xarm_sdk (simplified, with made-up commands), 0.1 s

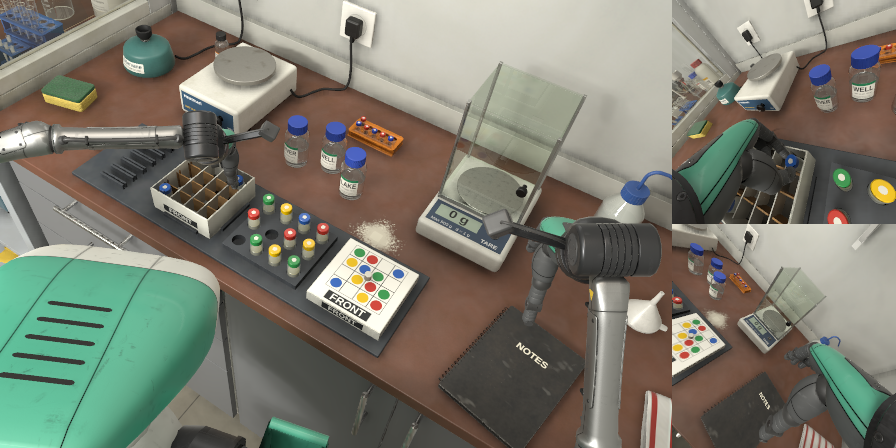R 434 -433 1138, 0 -1 -100, 100 0 0, 96, tips 15 -12 123, 21 106 124, 4 106 125, -13 107 122, -28 104 102. L 617 82 965, 7 -13 -99, -89 -45 0, 6, tips 15 -32 124, 16 -61 125, 7 -45 63, -11 -43 56, -22 -42 51. Base. Camera -67 -270 1724, 64 14 -76, 30 -95 8
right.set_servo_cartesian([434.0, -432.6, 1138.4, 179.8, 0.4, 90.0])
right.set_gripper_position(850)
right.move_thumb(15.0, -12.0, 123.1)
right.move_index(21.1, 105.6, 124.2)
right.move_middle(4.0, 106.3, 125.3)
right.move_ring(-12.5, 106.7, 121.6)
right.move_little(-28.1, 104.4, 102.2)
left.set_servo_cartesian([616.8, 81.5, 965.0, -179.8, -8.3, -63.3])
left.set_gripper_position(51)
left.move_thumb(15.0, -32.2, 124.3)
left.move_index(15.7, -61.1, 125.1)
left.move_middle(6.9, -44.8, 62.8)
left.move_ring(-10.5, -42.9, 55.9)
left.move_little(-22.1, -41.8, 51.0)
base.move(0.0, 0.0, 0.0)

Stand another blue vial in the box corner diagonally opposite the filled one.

right.set_servo_cartesian([434.0, -432.5, 1138.3, 179.8, 0.5, 90.0])
left.set_servo_cartesian([616.6, 81.3, 963.0, -179.9, -8.4, -63.3])
left.set_gripper_position(0)
left.move_thumb(15.9, -43.1, 121.4)
left.move_index(17.4, -50.5, 121.7)
left.move_middle(6.8, -44.4, 63.2)
left.move_ring(-10.7, -43.1, 55.7)
left.move_little(-21.5, -41.9, 51.6)
base.move(0.0, 0.1, 0.0)
